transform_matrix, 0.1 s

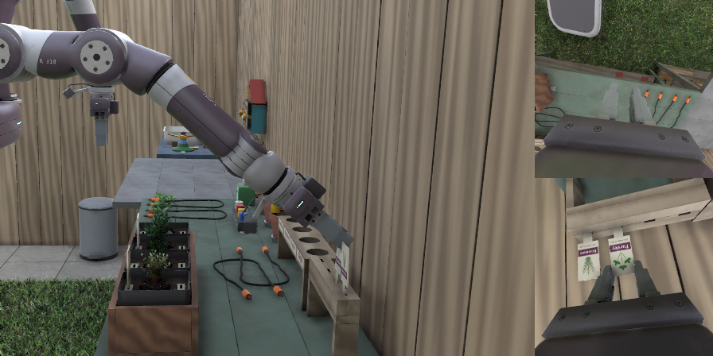R 776 -293 205, 77 -1 -63, 0 100 -1, 38. L 273 451 263, 0 1 -100, 0 100 1, 24. Base. Camera 510 -1255 495, 14 97 -19, 99 -13 4
right matrix: -0.632 0.005 0.775 0.776 -0.002 1.000 -0.008 -0.293 -0.775 -0.007 -0.632 0.205; gripper: 0.038
left matrix: -1.000 0.002 -0.001 0.273 0.002 1.000 0.008 0.451 0.001 0.008 -1.000 0.263; gripper: 0.024
base: 0.000 0.000 0.000

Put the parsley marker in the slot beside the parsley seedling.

right matrix: -0.631 0.004 0.776 0.775 -0.002 1.000 -0.007 -0.293 -0.776 -0.006 -0.631 0.205; gripper: 0.037
left matrix: -1.000 0.002 -0.001 0.273 0.002 1.000 0.007 0.451 0.001 0.007 -1.000 0.263
